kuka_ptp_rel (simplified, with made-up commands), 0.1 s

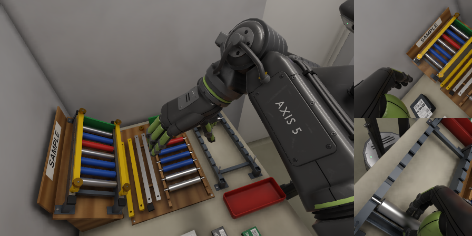R joints 25 77 -44 116 84 -75 -73, 318 -365 43, 11 -39 -92, -24 88 -40, 19, tips 15 29 124, 23 64 125, 6 64 125, -10 43 56, -22 42 51. L joints 124 32 -82 101 89 -97 69, 456 89 459, 0 0 -100, -100 0 0, 96, tips 15 12 123, 21 -106 124, 4 -106 125, -13 -107 122, -28 -104 102. Torso joints 464. Base. Camera 456 355 782, 2 -72 -70, -100 3 -6

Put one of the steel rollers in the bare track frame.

R: GRIP(23.0)
R: SET_thumb({thumb_x -0.5, thumb_y -2.2, thumb_z 0.1})
R: SET_index({index_x 0.0, index_y 2.7, index_z -0.1})
R: SET_middle({middle_x 0.1, middle_y 2.6, middle_z 0.1})
